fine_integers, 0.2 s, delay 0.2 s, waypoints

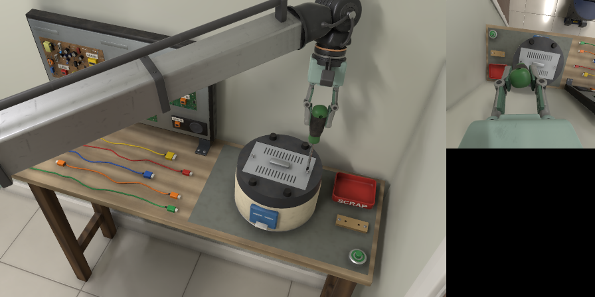R 716 -642 320, -34 -7 -94, -19 98 0, 32. Base. Camera -15 -709 986, 63 25 -73, 37 -93 0
71567,-64186,32013,2683,-27749,495,3213,0,0,0

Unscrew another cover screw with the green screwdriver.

71438,-64130,31413,4977,-27463,906,0,-20,-8,-1
